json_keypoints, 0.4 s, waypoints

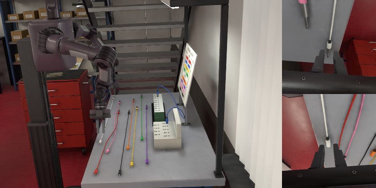R 283 -189 907, 0 -43 -91, 100 -1 0, 19. L 289 475 907, 0 43 -90, -100 0 0, 19. Base. Camera 549 -1727 1630, -2 95 -32, 100 1 -5
{"right": {"points": [283.6, -137.9, 1015.7, 263.9, -188.8, 907.0, 302.9, -189.1, 907.1]}, "left": {"points": [288.8, 423.4, 1015.3, 269.3, 474.9, 906.9, 308.3, 474.7, 906.8]}, "base": [0.0, 0.0, 0.000]}

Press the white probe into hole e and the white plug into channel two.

{"right": {"points": [280.9, -162.0, 974.3, 261.1, -213.1, 865.8, 300.1, -213.5, 865.9]}, "left": {"points": [288.4, 448.0, 974.6, 269.0, 499.6, 866.3, 308.0, 499.1, 866.1]}, "base": [-0.1, 0.1, 0.000]}
